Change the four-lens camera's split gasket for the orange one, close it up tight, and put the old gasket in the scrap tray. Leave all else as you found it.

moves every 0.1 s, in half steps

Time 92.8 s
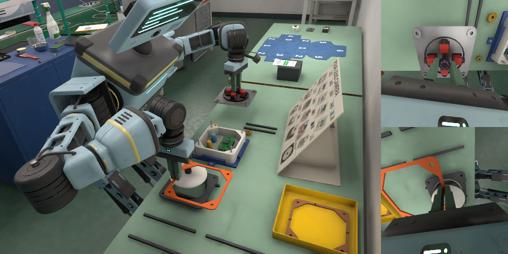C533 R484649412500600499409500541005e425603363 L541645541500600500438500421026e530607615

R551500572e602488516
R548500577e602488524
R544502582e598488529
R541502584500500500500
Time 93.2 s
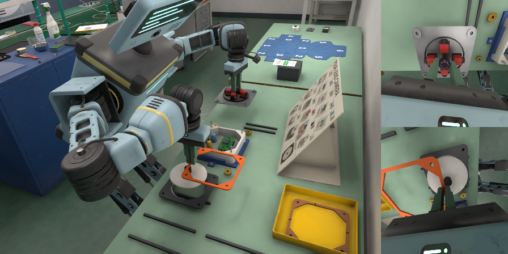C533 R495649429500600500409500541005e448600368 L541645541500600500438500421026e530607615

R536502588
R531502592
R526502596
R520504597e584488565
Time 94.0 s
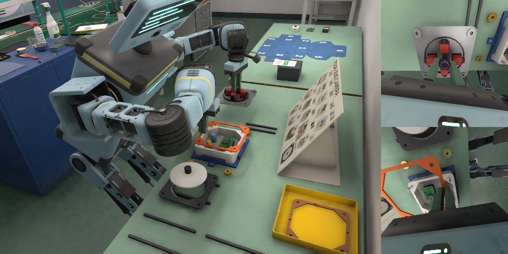C533 R503650472500600500409500541005e486596397 L541645541500600500438500421026e530607615

R491506590
R489508572
R492512545
R495514523500500500500
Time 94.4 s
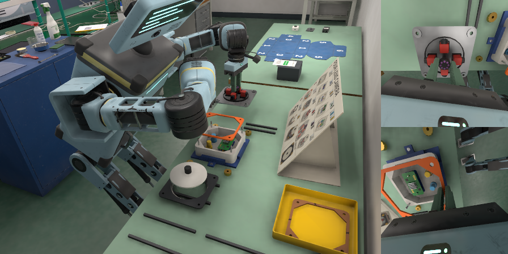C533 R501652488500600500409500541005e494596411 L541645541500600500438500421026e530607615

R497510508
hold
R499502502
hold
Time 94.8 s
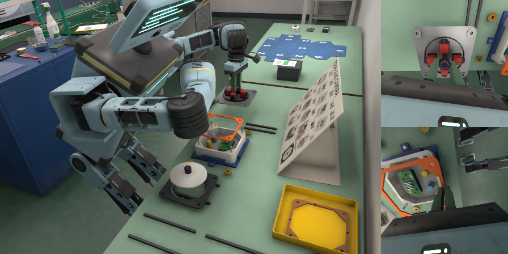C533 R501653489500600500409500542005e495597412 L541645541500600500438500421026e530607615

R500500500
hold
hold
R502500494
R506500487
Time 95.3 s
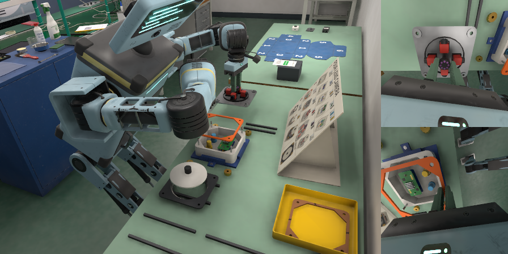C533 R501653489500600500409500541005e495597412 L541645541500600500438500421026e530607615

R507502478
R509506475
R508510481
R504514491
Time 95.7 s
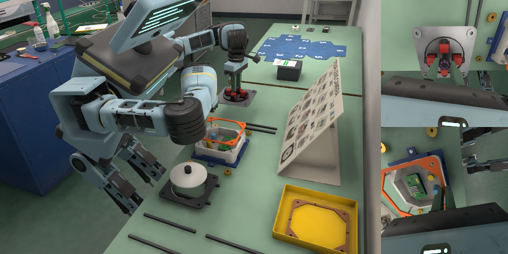C533 R503655484500600500409500541005e493598408 L541645541500600500438500421026e530607615

R499514497
R498512499
R500508500
R500508500
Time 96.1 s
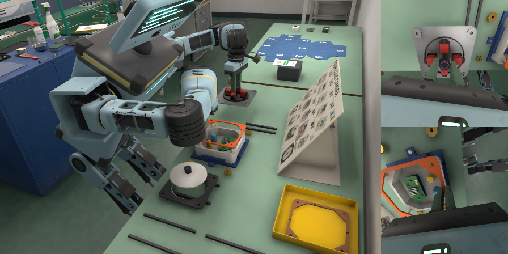C533 R503657484500600500409500542005e493600407 L541645541500600500438500421026e530607615

hold
hold
R500500500
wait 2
R500508500
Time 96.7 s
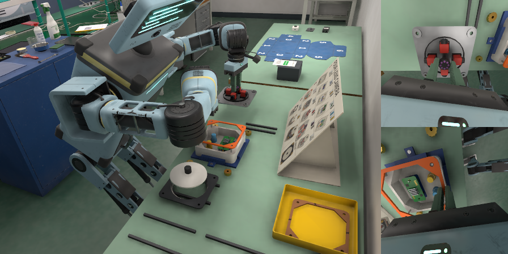C533 R503658484500600500409500542005e493600407 L541645541500600500438500421026e530607615

R500516500
R500522500
R500522500e500504500
R500520500
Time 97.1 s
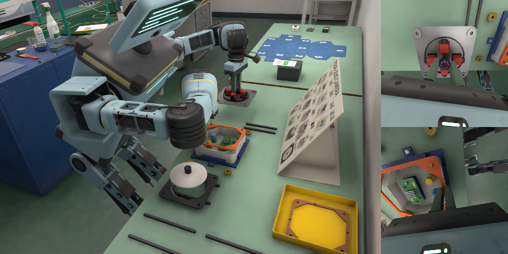C533 R503662484500600499409500541005e493602408 L541645541500600500438500421026e530607615

R500514500
R501508498
hold
hold
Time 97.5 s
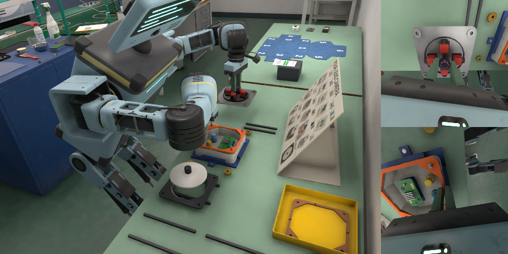C533 R503663484501600501409500541005e493603407 L541645541500600500438500421026e530607615

hold
R500504500497502501510
hold
hold
hold
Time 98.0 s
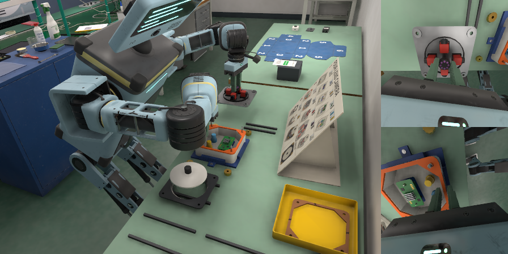C533 R503664484500600500409500542015e493603407 L541645541500600500438500421026e530607615

R500492500
R500482500
R498468499 L497498493
R498454499 L495498482
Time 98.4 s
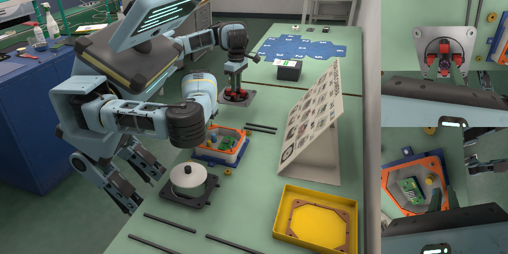C533 R503660484500600500409501542015e493601408 L541645540500600500438500421026e530607615

R498454489502498501530 L491498463
R494462470502496501500 L485498440
R488474445500494500500 L479498419
R482484421500492500500 L478496406
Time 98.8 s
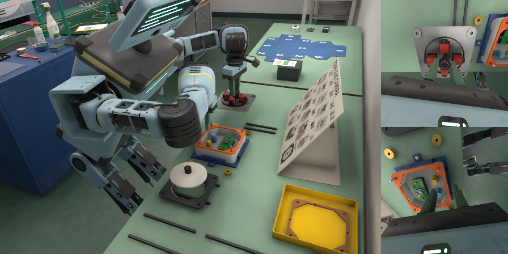C533 R502652478500600500408500540045e489597401 L538645528500600500438500421026e537607603

R478490409500490500500 L475496403
R479490405500490500500 L474498401e535490399
R479490405500492500500e422500422 L474498401499500502500e527486400
R477490404499492502500e416498428 L474496401
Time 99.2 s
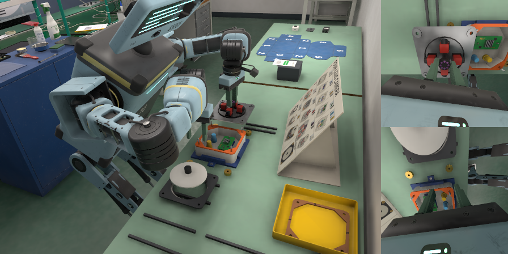C533 R497650457500600500406500533045e474598383 L533645506500600500438500421026e545605581

R479490405499490502500e411502435 L474496401
R479492405500490500500e405508440 L475500403
R480490410500492500500 L478498406
R480492418500492500500 L478498414
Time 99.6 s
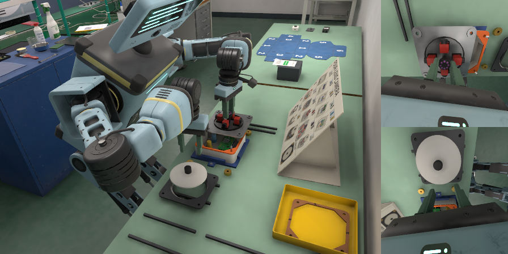C533 R493648436500600500404500527045e453599370 L527645485499600500438500421026e547604558

R485494435500492500500 L482498433
R490496460498494499500 L489498459
R496496481497496501500 L494498480
R498498492 L498498492
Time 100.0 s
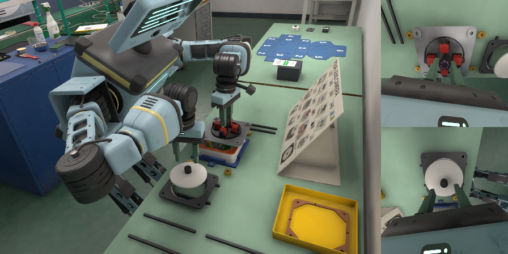C533 R490647426500600500402500522045e443601366 L525645474500600500438500421026e545604548

hold
hold
L500498500
hold
hold
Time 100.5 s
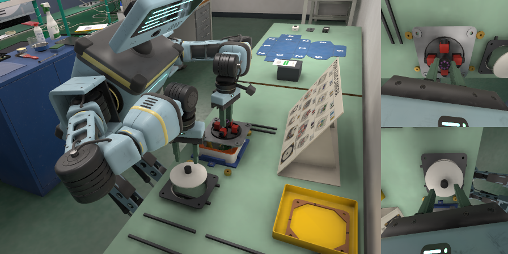C533 R490646426500600500402500522045e442601366 L525645474500600500438500421026e545604547

R500508500 L494498501
R500516500501498498500 L490498505
R501526498 L483500508
R500532500 L479502510
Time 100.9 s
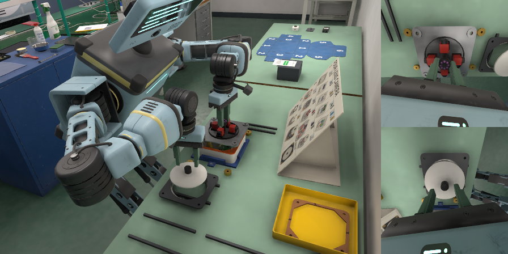C533 R490651426500600500402500521045e442602366 L522645475500600500438500421026e545604547

R500534500 L483504508
R500530500 L490506505
R500526500 L495508504
R500518500 L499508502
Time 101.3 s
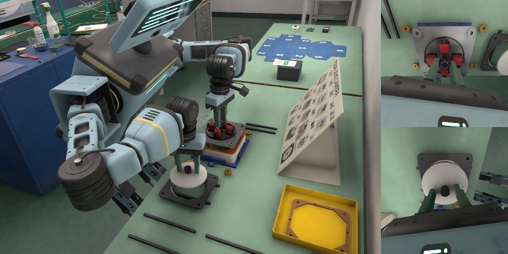C533 R490657426500600500402500521045e442606365 L520647476500600500438500421026e545605548

R500510500 L500506500
R500504500 L500506500
hold
hold
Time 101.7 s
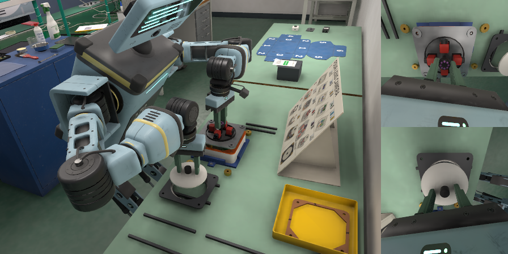C533 R490657426500600500402500521045e442606365 L520648476500600500438500421026e545606548

hold
L500504500
L500512500
L498516499
L500516500
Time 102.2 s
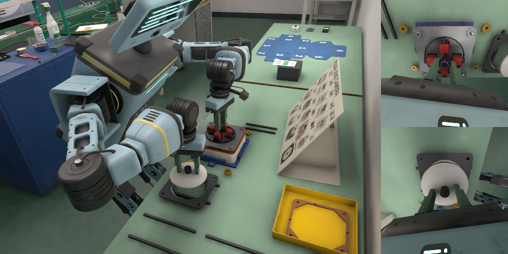C533 R490657426500600500402500521045e442606365 L520651476500600500438500421026e546607548

L500512500
L501508498
L501504498
hold
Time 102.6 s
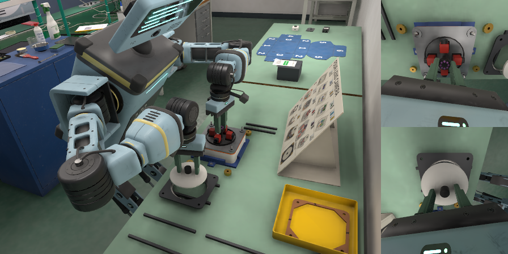C533 R490657426500600500402500521045e442606365 L520653476500600500438500421026e546609548

L500500500
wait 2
R500504500500500500460 L500502500500500500516
R500504500500500500460
R500504500500500500462
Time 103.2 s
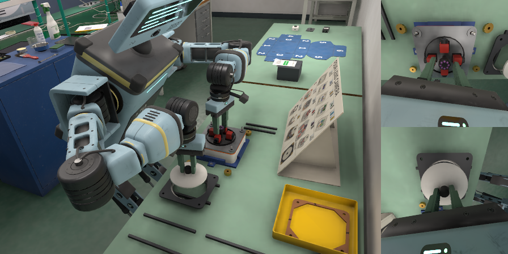C533 R490657426500600500402500521021e442606365 L520653476500600500438500421042e546609548

hold
hold
hold
R500500500e500492500 L500494500
R500488500 L500484500
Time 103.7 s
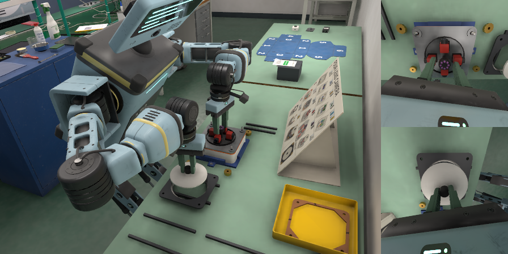C533 R490657426500600500402500521020e442605365 L520653476500600500438500421042e546608548

R504468505 L502472504
R512442518 L505464510
R522432536 L514464530500498500500
R532434557 L526468555500496500500e508482558
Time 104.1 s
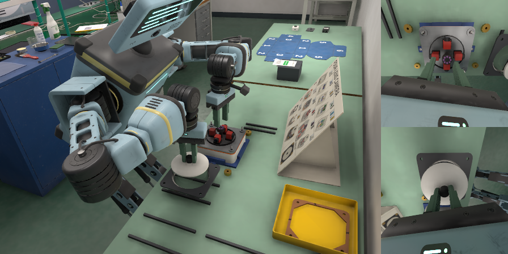C533 R493647430500600500402500521020e447600368 L521645479500600500439500421042e546605551

R541444570e582458542 L536474573500494500500e506480578
R545456577e586458551 L539476583500492500500e502474592
R548466579 L540476586502490501500e496468598
R549472582 L540476586502490501500e490476599
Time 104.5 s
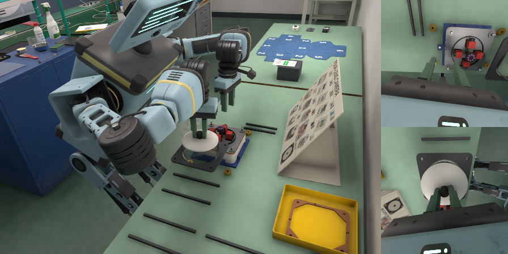C533 R502637446500600500402500521020e466592378 L529640497500600500443500418042e546599571

R551474583 L540476586500490500500
R549476582 L540476586501490498500
R547480578 L541478587503490499500
R542484571 L540476586500490500500
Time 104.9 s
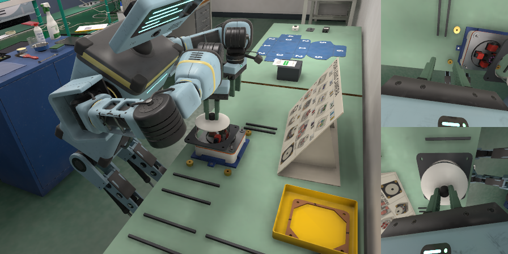C533 R513632464500600500402500521020e482587394 L538635515500600500450500414042e542598590

R530492553 L538480580500490500500
R516502530 L534484572502490501500
R508508513 L525494552502492501500
R503506502500498500500 L514506530501494498500
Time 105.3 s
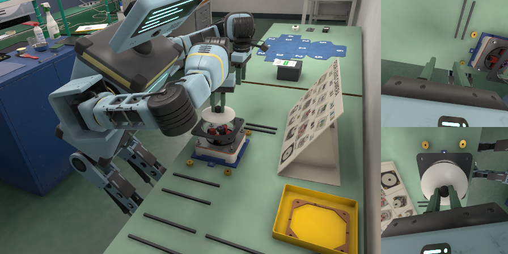C533 R517632472500600500402500521020e487587401 L545631531499600500456499410042e536599604

R502502501 L507512514501496498500
hold
R500500500 L500502500500498500500
hold
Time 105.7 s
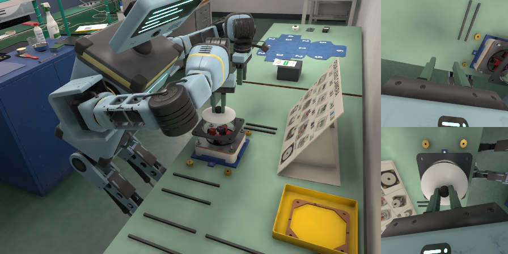C533 R518632472500600500402500520020e487587402 L546633533500600500458500409042e535600606

hold
hold
R502502504
R503506509
R508510517
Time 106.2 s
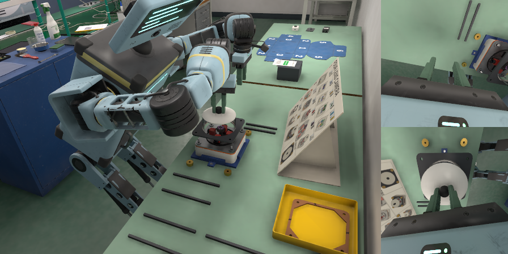C533 R518633473500600500402500520020e488588403 L546633533500600500458500409042e535600606

R512514522e511498519
R508518517 Le500494500
R503520509
R502524504
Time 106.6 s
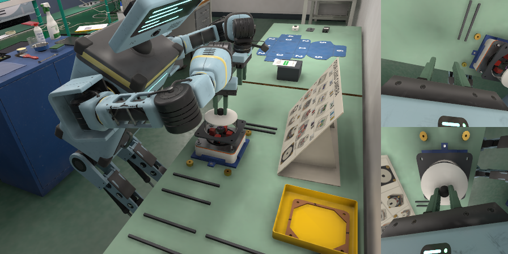C533 R520638477500600500402500520020e490588405 L546633533500600500458500409042e535600606

R499526502
R500518500
R500512500500502500500
R498512499
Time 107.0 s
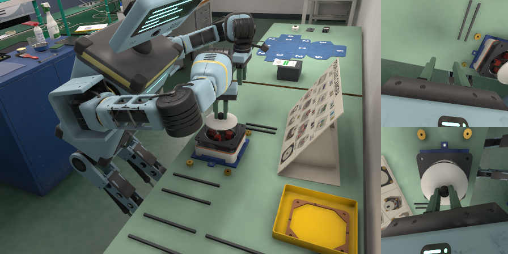C533 R520642477500600500402500521020e490591405 L546633533500600500458500409042e535600606

R498512499
R499512497
R501510498
R500508500
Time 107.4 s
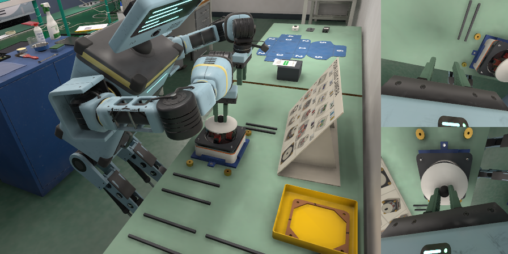C533 R520644476500600500402500521020e490592405 L546633533500600500458500409042e535600606

R500506500
R500504500
R500502500
hold
hold
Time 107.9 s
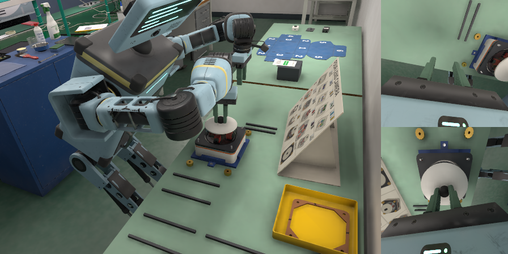C533 R520645476501600500402500521020e490593405 L546633533500600500458500409042e535600606

R500502500500500500519 L493508496500494500497
R500500500 L483518489500488500500
R498490499 L468532476500484500500
R498478499 L454544468500480500500
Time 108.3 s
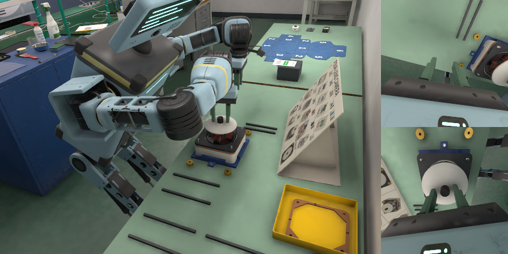C533 R520644476500600500402500521039e490592405 L541638529500600500467500405039e536601605

R500464500 L443554460500476500500
R501458496500496500500 L438562457500476500500
R501472479500484500500 L435564453500478500500e523514450
R503492459500470500500 L437562454500478500500
